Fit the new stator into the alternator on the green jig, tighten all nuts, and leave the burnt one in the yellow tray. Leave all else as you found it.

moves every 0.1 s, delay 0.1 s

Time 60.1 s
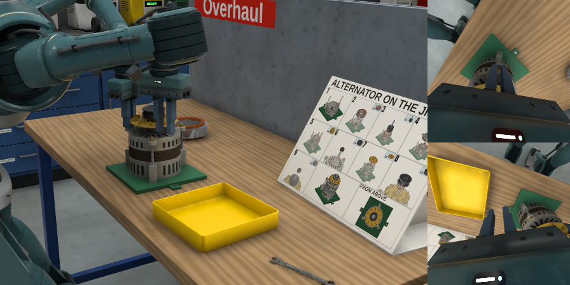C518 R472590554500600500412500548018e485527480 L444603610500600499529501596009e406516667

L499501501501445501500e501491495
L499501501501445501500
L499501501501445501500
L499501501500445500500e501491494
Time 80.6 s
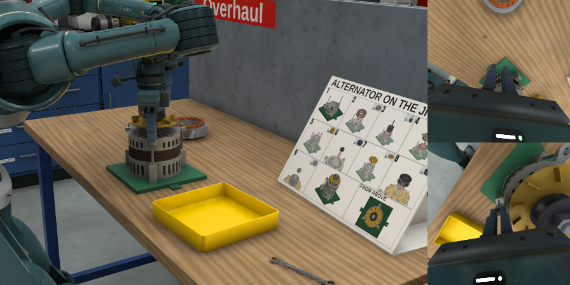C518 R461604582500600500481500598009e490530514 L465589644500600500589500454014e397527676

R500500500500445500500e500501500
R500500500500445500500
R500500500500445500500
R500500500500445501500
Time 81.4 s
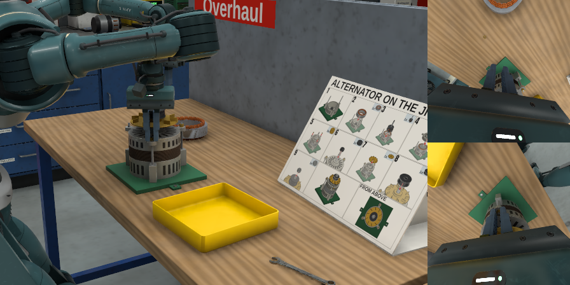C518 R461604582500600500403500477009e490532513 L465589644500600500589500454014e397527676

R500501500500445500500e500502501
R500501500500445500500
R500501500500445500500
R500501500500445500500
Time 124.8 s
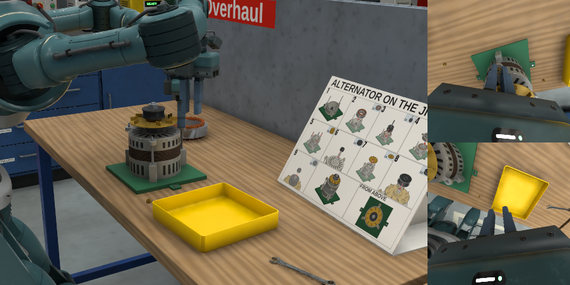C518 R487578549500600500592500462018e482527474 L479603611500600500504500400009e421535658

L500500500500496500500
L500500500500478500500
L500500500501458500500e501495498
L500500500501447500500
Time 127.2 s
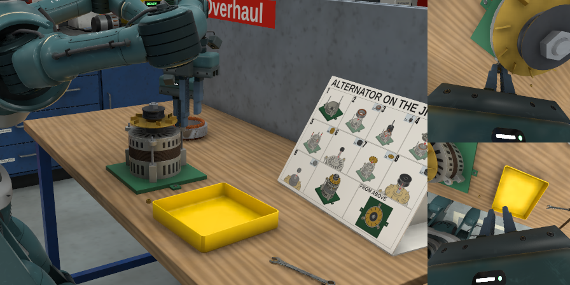C518 R487578549500600500592500462018e482527474 L478603611500600499406500533009e422521653

L501500501501446500500
L501500501501445500500
L500500501501449500500
L500500501501467500500
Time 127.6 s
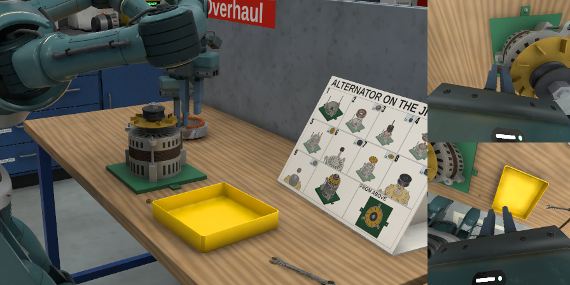C518 R487578549500600500592500462018e482527474 L478603611500600499410500457009e422517650

hold
hold
hold
L500500501500500500510
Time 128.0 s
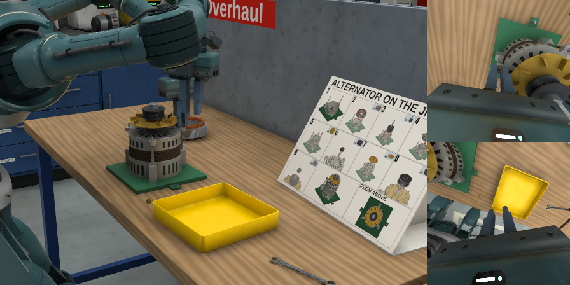C518 R487578549500600500592500462018e482527474 L478603611500600500415500448009e422516649

L500500501500500500505
hold
L500500500
L500500500501512500500
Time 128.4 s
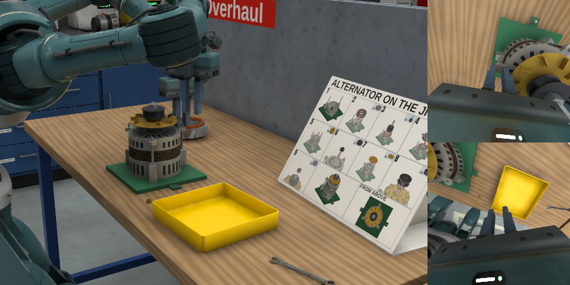C518 R487578549500600500592500462018e482527474 L478603611500600500415500448014e422516650

L500500500500533500500
L500501500500549500500
L500501500500554500500
L500500499500555500500e500507504
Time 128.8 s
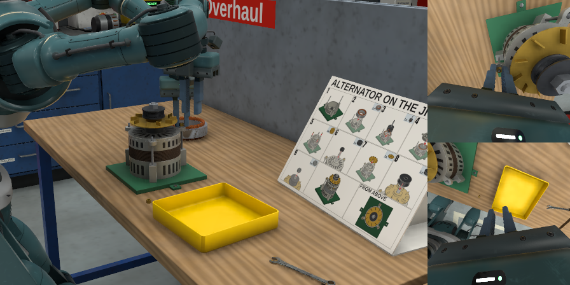C518 R487578549500600500592500462018e482527474 L478603611500600500400500506014e422520652

L500500499500555500500
L500500500500555500500
L500500500500555501500
L500500500500555501500
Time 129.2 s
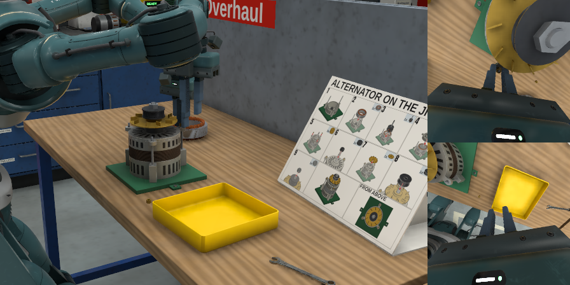C518 R487578549500600500592500462018e482527474 L478603611500600500435500576014e422523654

L500500500499555500500
L500500500499555500500
L500500500500555500500e500505502
L500501500500555500500
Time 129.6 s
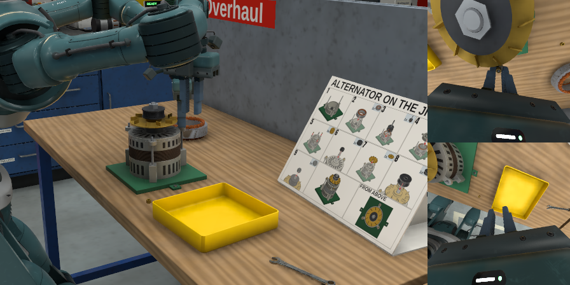C518 R487578549500600500592500462018e482527474 L478603611500600500510500599014e422527655

L500500499500555500500
L500500500500555500500
L500500500500555500500
L500500500499555500500
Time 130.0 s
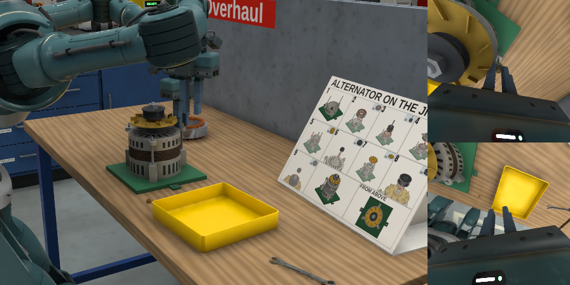C518 R487578549500600500592500462018e482527474 L478603611500600500579500562014e422530657

L500500500499555500500e500503501
L500500500500555501500
L500500500500555500500
L500501500500555500500
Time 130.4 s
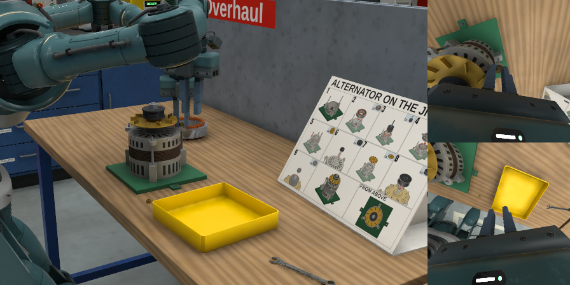C518 R487578549500600500592500462018e482527474 L479603611500600500599500486014e421532657

L500500500500555500500
L500500500500555500500
L500500500500555500500
L500500500500555500500e500501500
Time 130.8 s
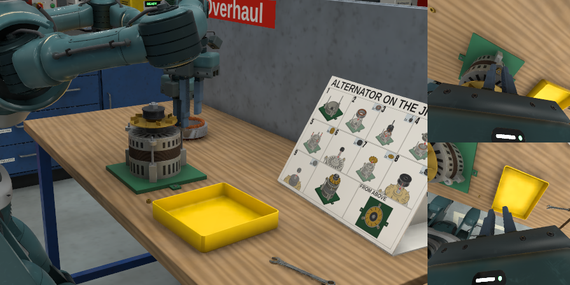C518 R487578549500600500592500462018e482527474 L479603611500600500558500419014e421534658

L500500500500555501500
L500500500500543501500
L500500500500522500500
hold
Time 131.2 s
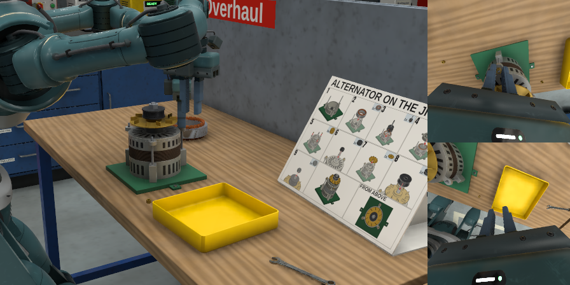C518 R487578549500600500592500462018e482527474 L479603611500600500503500400014e421535658

hold
L500500500500499500486
hold
L500500500500500500500
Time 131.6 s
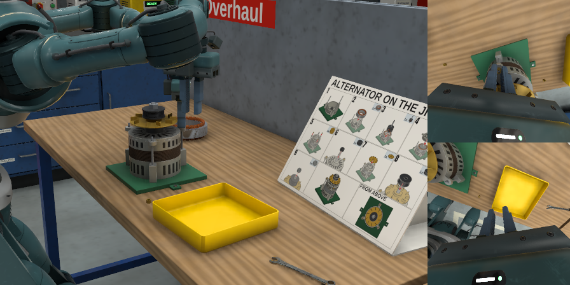C518 R487578549500600500592500462018e482527474 L479603611500600500503500400009e421535658

hold
L500500500500496500500
L500500500500478500500
L500500500500458500500
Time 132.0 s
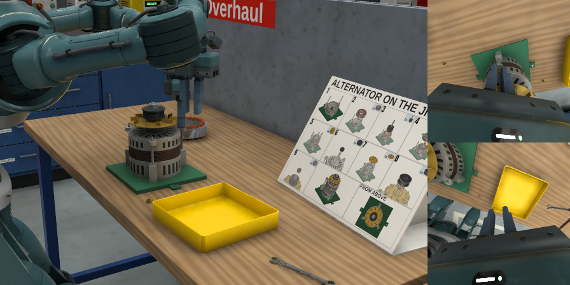C518 R487578549500600500592500462018e482527474 L478603611500600500516500401009e421535658

L500500500500447500500
L500500500500445500500e501494498
L500500500500445500500
L500500500500445500500
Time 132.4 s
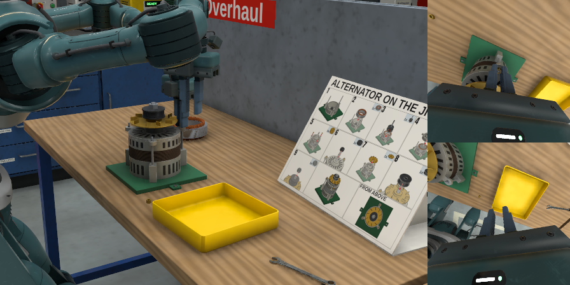C518 R487578549500600500592500462018e482527474 L478603611500600500581500441009e421533658

L500500500501445500500
L500500500501445500500
L500500500500445500500e500493498
L500500500500445500500
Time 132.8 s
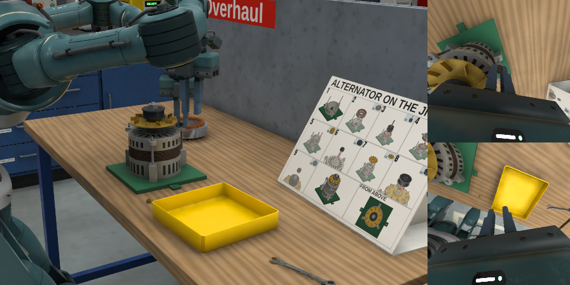C518 R487578549500600500592500462018e482527474 L478603611500600500598500518009e421531657

L500500500501445500500
L500500500501445500500
L500500500500444500500
L500500500500445500500
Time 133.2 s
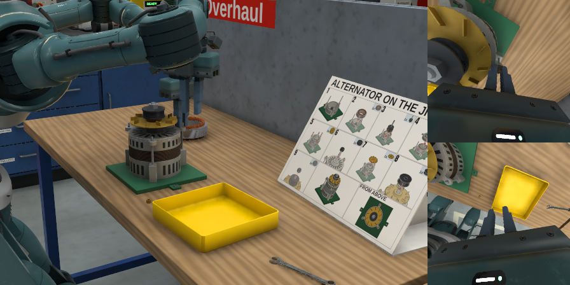C518 R487578549500600500592500462018e482527474 L478603611500600500555500583009e421529656

L500500501501445500500e501491496
L501500501501445500500
L501500501501444500500
L501500501501445500500
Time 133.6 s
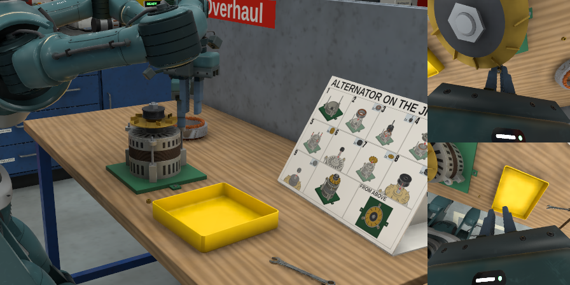C518 R487578549500600500592500462018e482527474 L478603611500600500478500598009e422526655

L501500501501445500500
L501500501501445500500e501489494
L501500501501445500500
L501500501501445500500
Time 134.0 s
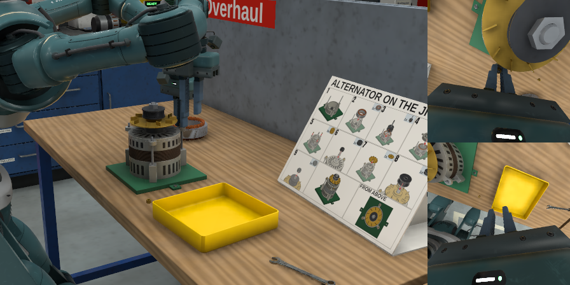C518 R487578549500600500592500462018e482527474 L478603611500600499414500552009e422522653

L501500501501445500500
L501500501501445500500
L500500501501445500500
L500500501501448500500
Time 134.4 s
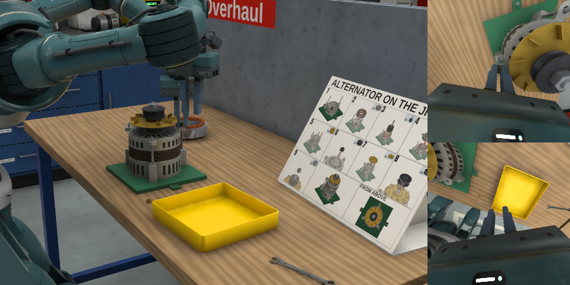C518 R487578549500600500592500462018e482527474 L478603611500600500403500474009e422518651

L500500501501467500500
hold
L500500501500498500500
hold
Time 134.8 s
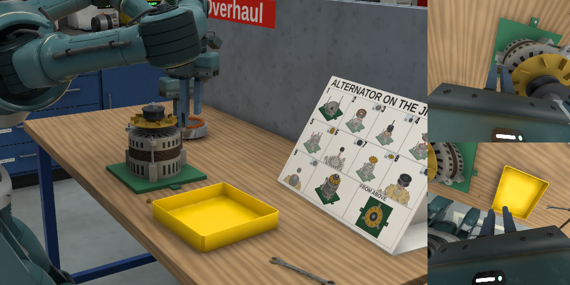C518 R487578549500600500592500462018e482527474 L478603611500600499415500447009e422517650

L500500501501500500510
L500500501500501500505
hold
L500501500500500500500
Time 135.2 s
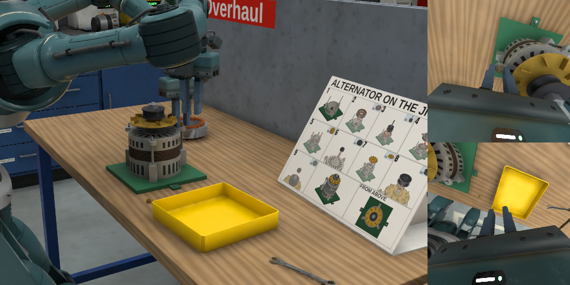C518 R487578549500600500592500462018e482527474 L478603611500600500415500447014e422517650

L500500500500503500500
L500500499500522500500
L500500500500543500500e500505503
L500501500500553500500
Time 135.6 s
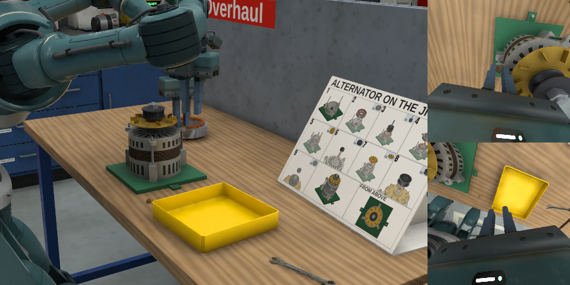C518 R487578549500600500592500462018e482527474 L478603611500600500403500476014e422518651

L500500500500555500500
L500500500500555500500
L500500500500555500500
L500500500500555500500
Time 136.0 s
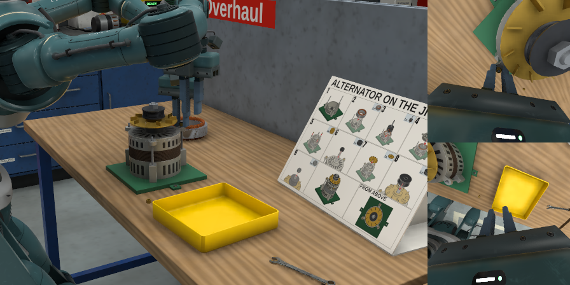C518 R487578549500600500592500462018e482527474 L479603611500600500415500553014e422522653

L500500499500555500500
L500500500500555500500
L500500500500555501500
L500500500500555500500e500505502
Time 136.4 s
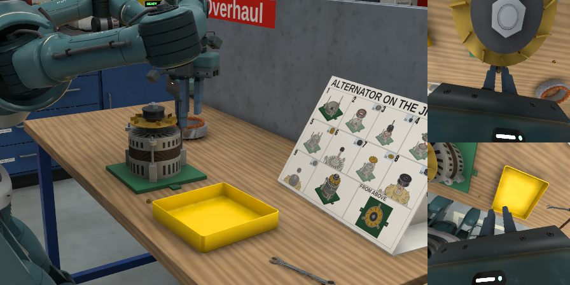C518 R487578549500600500592500462018e482527474 L478603611500600500480500598014e422526655

L500501500500555500500
L500500500500555500500
L500500500500555500500
L500500500500555500500
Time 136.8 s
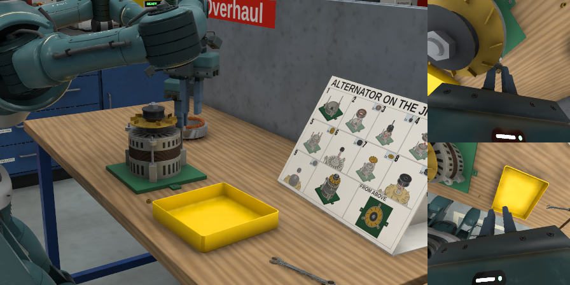C518 R487578549500600500592500462018e482527474 L479603611500600500557500582014e421529656

L500500500499555501500
L500500500499555501500e500504501
L500500500500555500500
L500500500500555500500
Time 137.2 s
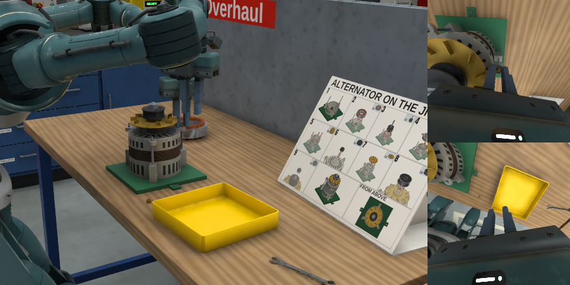C518 R487578549500600500592500462018e482527474 L479603611500600500599500516014e421531657

L500500500500555500500
L500500500500555500500
L500501500500555500500
L500500499499555501500e500501500
